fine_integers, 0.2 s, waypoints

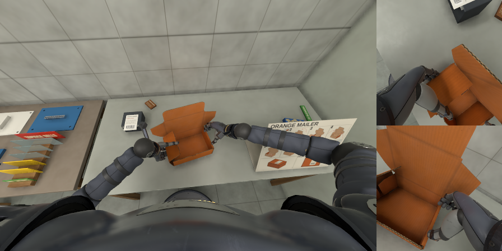R 467 -121 97, -10 31 -95, 92 38 3, 71, tips 16 3 124, 21 89 125, 4 88 125, -12 89 121, -28 91 109. L 391 93 119, 38 -71 -59, 3 -63 78, 96, tips 15 10 124, 21 -106 124, 4 -107 126, -12 -104 121, -28 -103 103. Base. Head 0 58. Camera 117 0 766, 53 0 -85, 0 -100 0
46724,-12058,9745,-15845,-23877,-2995,7082,1641,262,12437,2084,8860,12537,416,8829,12481,-1232,8941,12127,-2755,9099,10860,39128,9326,11904,22239,2452,4242,9600,1528,1043,12360,2129,-10605,12410,403,-10660,12561,-1202,-10400,12141,-2779,-10327,10284,0,0,0,-15,10111

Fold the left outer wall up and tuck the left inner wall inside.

46425,-12104,8626,-16049,-23872,-3181,6705,1476,629,12475,2077,8807,12534,425,8832,12574,-1226,8941,12112,-2764,9184,10829,39489,8298,11882,21891,2235,4507,8873,1527,-172,12425,2107,-10531,12459,432,-10564,12583,-1207,-9349,12134,-2779,-9412,10740,0,0,0,-46,10104
